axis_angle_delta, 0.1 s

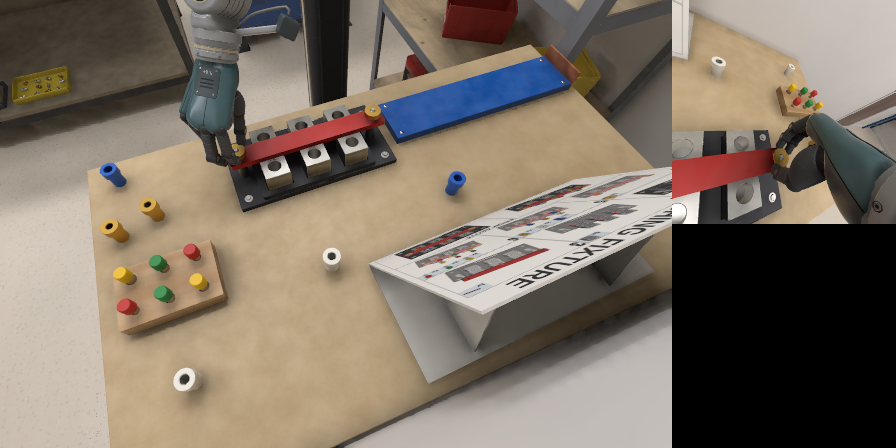R 511 -390 931, 1 1 -100, 80 -60 0, 22, tips 16 29 124, 24 65 125, 6 65 124, -10 43 56, -22 41 51. Base. Camera 920 -376 1386, -43 17 -89, 37 93 0

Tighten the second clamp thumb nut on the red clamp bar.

position: 0.1 -0.1 -0.1; rotation: -0.01 0.02 -1.00 27.4; gripper: 0.7; thumb: 0.3 2.0 -0.6; index: -0.1 -0.8 -0.2; middle: 0.1 -0.8 -0.3; ring: 0.0 0.0 0.0; little: 0.1 0.0 0.0
base: 0.0 0.0 0.0
